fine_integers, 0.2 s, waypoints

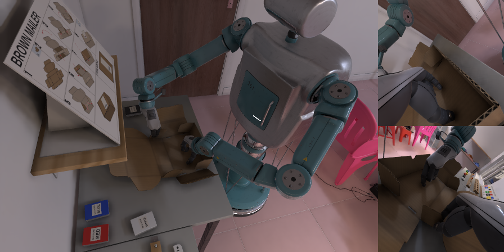R 542 -140 51, 0 -10 -99, 12 99 -10, 0, tips 15 40 124, 17 53 126, 6 44 66. L 454 1 17, 25 -4 -97, 13 99 -1, 38, tips 13 -10 124, 15 -81 125, 6 -43 73. Base. Camera 776 473 822, -38 -56 -73, -87 48 9
54192,-14016,5056,1922,31270,-1575,0,1479,3996,12393,1700,5347,12559,648,4379,6616,45417,87,1701,1820,28763,-313,3756,1258,-977,12435,1500,-8120,12479,638,-4345,7262,0,0,0

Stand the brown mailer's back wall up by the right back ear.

52641,-13726,5804,1902,31370,-1558,0,1708,4915,12084,1852,4273,12164,647,4427,6365,45432,446,418,1806,28874,-266,4201,1527,-853,12411,1505,-8601,12505,640,-4347,7211,-5,-8,-4
